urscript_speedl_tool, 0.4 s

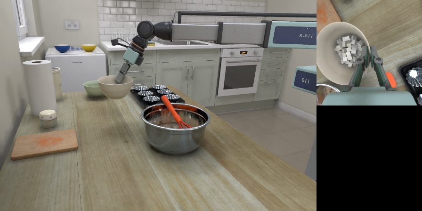R -159 251 995, -50 86 -9, 10 16 98, 5. Camera 428, 1 35 94, 100 -2 0

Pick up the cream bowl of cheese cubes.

speedl(in_tool([-0.031, -0.077, -0.101, -0.08, -0.08, -0.71]), a=5)
rq_move(255)
